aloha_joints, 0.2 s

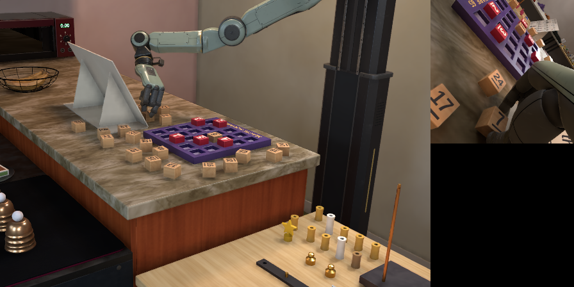R joints 42 53 34 37 -100 -132, 636 -336 38, 26 -1 -97, 5 100 0, 19, tips 19 30 149, 20 84 150, 8 52 89, -13 49 80. Torso joints 776. Base. Camera 1623 1278 585, -59 -73 -33, -78 62 4
[0.731, 0.919, 0.593, 0.652, -1.743, -2.301, 0.17, 0.019, 0.030, 0.149, 0.020, 0.084, 0.150, 0.008, 0.052, 0.089, -0.013, 0.049, 0.080, 0.776, 0.000, 0.000, 0.000]

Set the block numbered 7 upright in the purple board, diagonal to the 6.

[0.731, 0.922, 0.585, 0.651, -1.739, -2.303, 0.14, 0.019, 0.030, 0.148, 0.020, 0.083, 0.150, 0.008, 0.053, 0.089, -0.013, 0.049, 0.080, 0.776, 0.000, 0.000, 0.000]
